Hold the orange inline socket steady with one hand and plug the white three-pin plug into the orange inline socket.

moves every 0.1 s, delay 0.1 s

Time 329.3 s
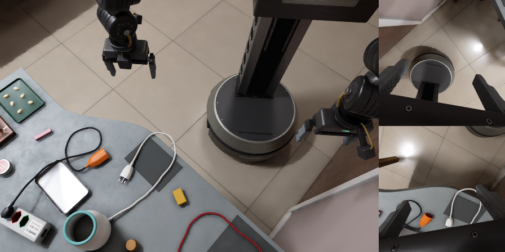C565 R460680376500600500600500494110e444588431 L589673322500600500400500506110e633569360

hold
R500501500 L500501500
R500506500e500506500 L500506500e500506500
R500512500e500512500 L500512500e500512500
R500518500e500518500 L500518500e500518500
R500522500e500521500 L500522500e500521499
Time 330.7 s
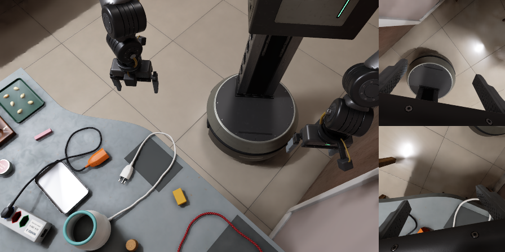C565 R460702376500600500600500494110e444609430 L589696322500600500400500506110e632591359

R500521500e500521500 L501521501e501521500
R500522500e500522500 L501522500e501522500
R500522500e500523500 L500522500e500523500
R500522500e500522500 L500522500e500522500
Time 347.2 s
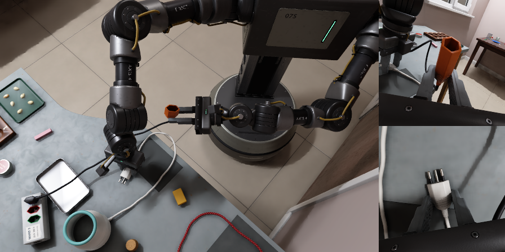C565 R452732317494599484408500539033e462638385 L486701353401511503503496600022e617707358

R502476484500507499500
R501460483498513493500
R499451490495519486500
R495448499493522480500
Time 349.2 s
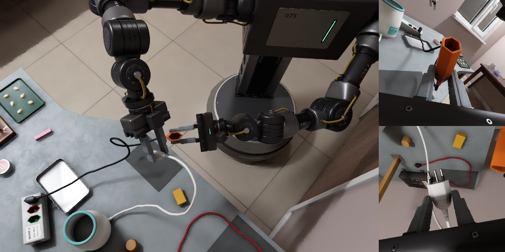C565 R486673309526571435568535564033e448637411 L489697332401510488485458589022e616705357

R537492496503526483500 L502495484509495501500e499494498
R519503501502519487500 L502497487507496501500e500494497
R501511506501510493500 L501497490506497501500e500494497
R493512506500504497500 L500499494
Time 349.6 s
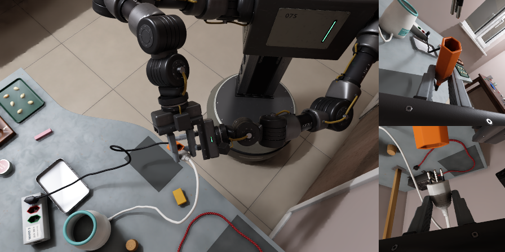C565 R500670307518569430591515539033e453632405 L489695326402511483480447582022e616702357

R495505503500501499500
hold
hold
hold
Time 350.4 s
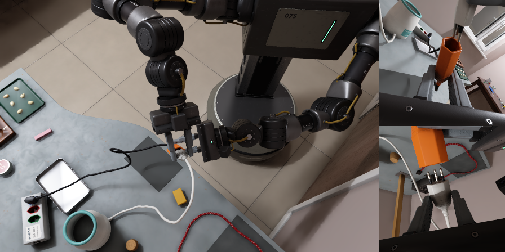C565 R499673309517569430593511534033e451634406 L489695323402511481478443580022e616701356

hold
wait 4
R500503502496500498500
R499506505493500496500
R498507506494500497500
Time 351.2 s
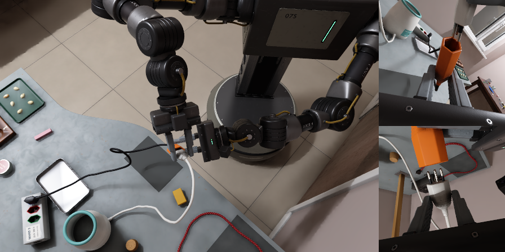C565 R499673309517569430593512534033e450635407 L490695323402511481479443580022e616701356

R498506506
R499507504
R499506504
R498505504
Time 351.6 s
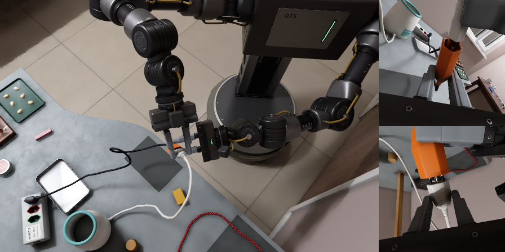C565 R498677311519564425594510533033e447640411 L489695323402511481479443580022e616701356

R498505504
R498506504
R499507504
hold
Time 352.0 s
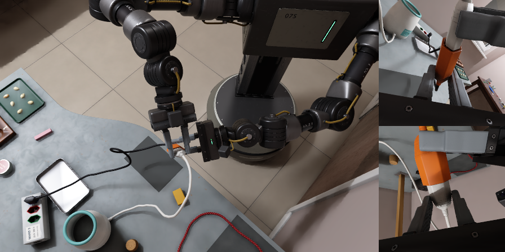C565 R497679313519563425594511533033e446642412 L489695324402511481479443580022e616702356

hold
hold
R498507505
R496512508
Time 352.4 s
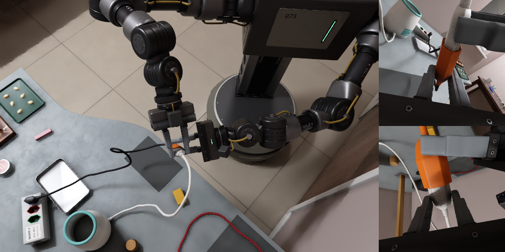C565 R497680313519563425594511533033e445642413 L490696324402511481478443580022e616702356

R495516510
R495516510
R497514508
hold
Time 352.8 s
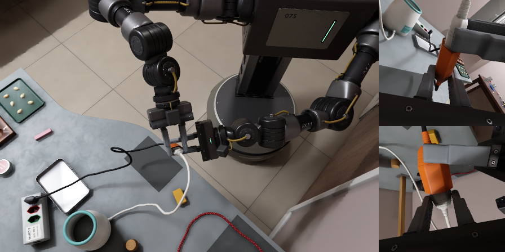C565 R495684316519561424594511533033e444646416 L489697325402513482478444580022e615702356

hold
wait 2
R500503502503500501500
R501498499
R503494496
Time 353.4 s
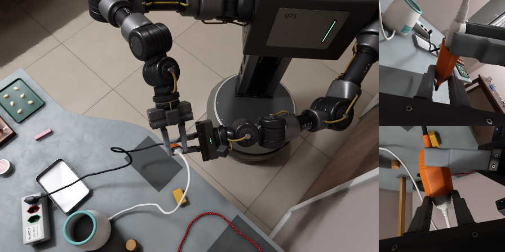C565 R495684316519562424594511533033e443646416 L489697325402512482478443580022e615702356

R503493495502500501500
R503493496
R502494498
R501497500
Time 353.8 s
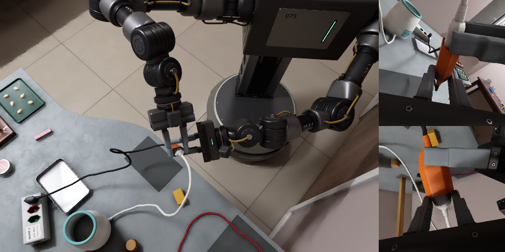C565 R496682314519564426594511533033e445643414 L490695323402511481478443579022e616701356

R500500502
R500501502
hold
hold
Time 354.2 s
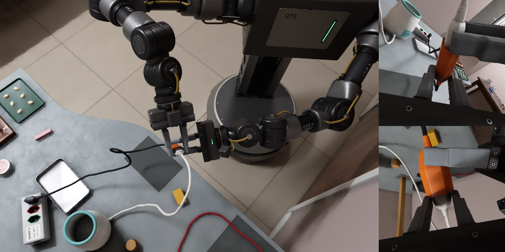C565 R496682314519564425594511533033e445643414 L490695323402511481478444580022e616702356

hold
L500500500500500500522
hold
hold
hold
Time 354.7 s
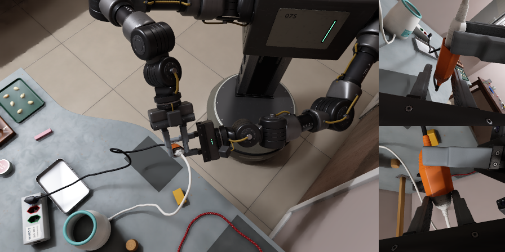C565 R496682314519564425594511533033e445643414 L490695323402511481478443580033e616702356

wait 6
L501499500
hold
hold
hold
R487501498500499501500 L513498503
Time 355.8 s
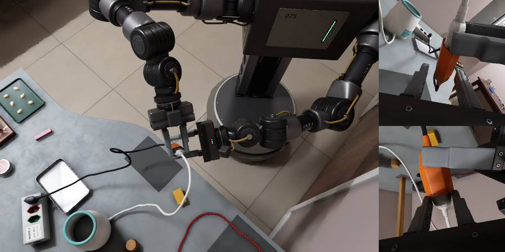C565 R496682315519564425594511533033e445643414 L490695323402511481478443580044e616702356

R474503497501497503500 L525494505
R466504501503491510500 L532482505
R465505506505485518500 L531466506
R468504509507481522500 L525454505
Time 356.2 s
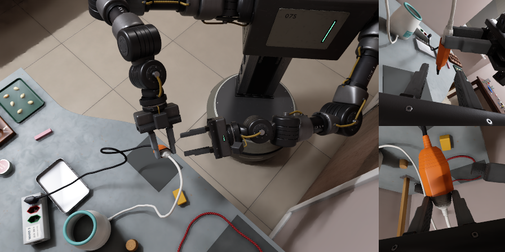C565 R485684314519567429589519542033e443645417 L499690325402511481478443579044e623705353

R471505510508479524500e504491495 L518448504e509470485
R473504510508478524500 L511453502
R472505510508478523500 L508463502
R472504510509477521500 L505481501
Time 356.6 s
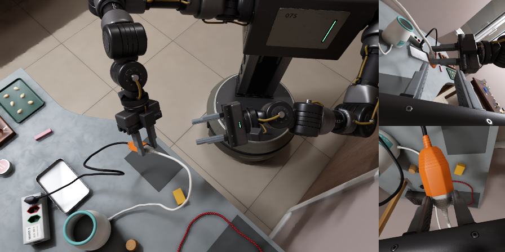C565 R473686318515580442562538568033e444642416 L506671326402511481478443580044e628696348

R473504510509476520500 L502492501
R473505510510475519500e512475492
R473505511510475518500e515471491
R472503511510474517500e517470490
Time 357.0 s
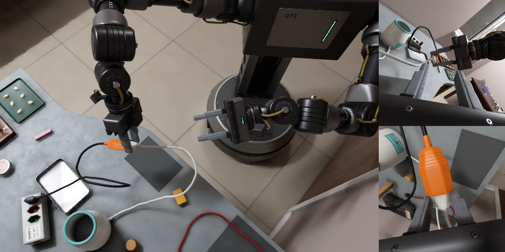C565 R462688322509590457524540589033e448635413 L507668327402511481478443580044e628693347

R473503511510473516500e518474487 L501500500
R473503511511473514500e520476483
R472504511512473513500e523477480
R472503510512472512500e524479477
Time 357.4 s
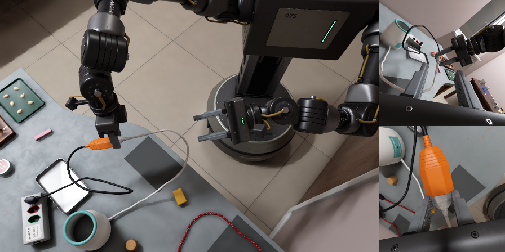C565 R452690326504596471486529595033e455624408 L507668327402511481478443580044e628693347

R473505511512472511500
R474516511512473510500
R476529509511476509500
R483545506507484506500
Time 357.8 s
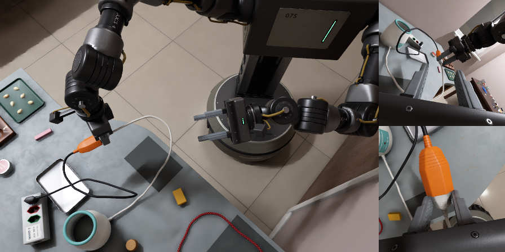C565 R439694331496599490443506582033e464618398 L507668327402511481478443580044e628693347

R492555503503493503500
R499558502
R501556501500500500500
R501546499
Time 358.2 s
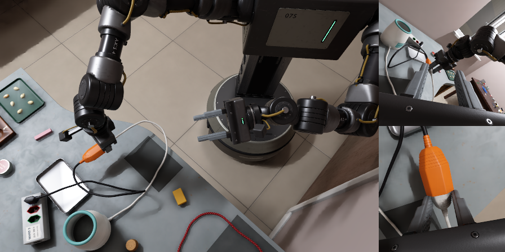C565 R436717332493600495435499576033e461627394 L507668327402511481478443580044e628693347

R501535499
R501523500499500500500
R501514501
hold
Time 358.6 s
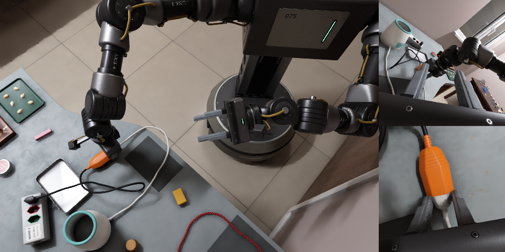C565 R436730332493600494434500575033e458635392 L507668327402511481478443580044e628693347

hold
R500500500
hold
R500500500500500500522
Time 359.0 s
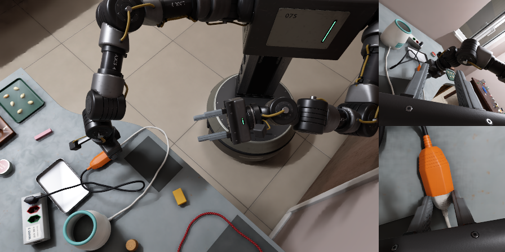C565 R436731332493600494434500575033e458636392 L507668327402511481478443580044e628693347

hold
hold
hold
hold
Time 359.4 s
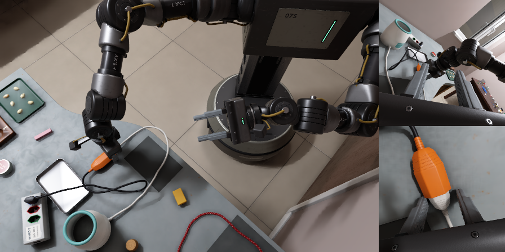C565 R436731332493600494434500575055e458636392 L507668327402511481478443580044e628693347

hold
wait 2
R500488501
R500475501
R501461500e505482505
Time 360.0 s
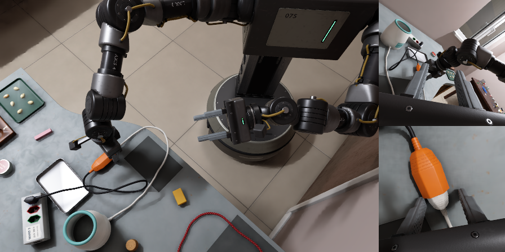C565 R436730332493600494434500575055e458635392 L507668327402511481478443580044e628693347

R501454500e508479504
R501450499e511476503
R500451500
R500458500
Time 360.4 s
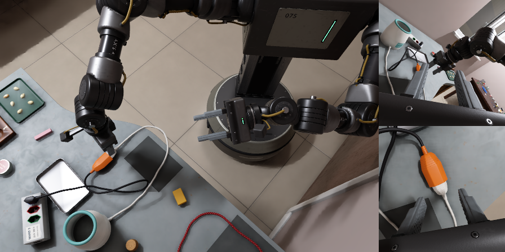C565 R436712332493600493434500575055e461627394 L507668327402511481479443580044e628693347

R500468501
R501482500
hold
R500500500
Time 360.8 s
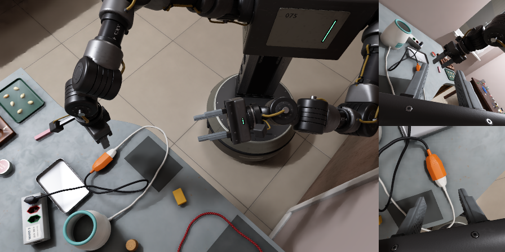C565 R436699332493600493434500575055e465620395 L507668327402511481479443580044e628693347

hold
R499499499499500501460
R491494493496500504460
R481489487491501509460
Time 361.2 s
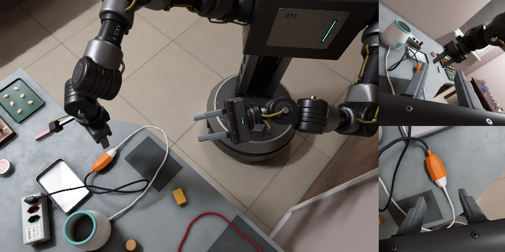C565 R436699332493600494434500575055e465620395 L507668327402511481478443580044e628693347

R471482480486501514462
R463477474482502518500
R458473471479502520500
R457471470478502521500
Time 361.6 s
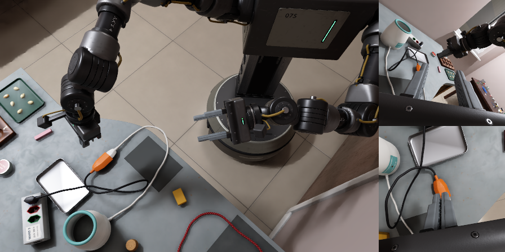C565 R425692324475594476435502576000e463619399 L507668327402511481478443580044e628693347

R456470469478502522500
R457470470478502522500
R458470471478502522500
R460471473479502521500
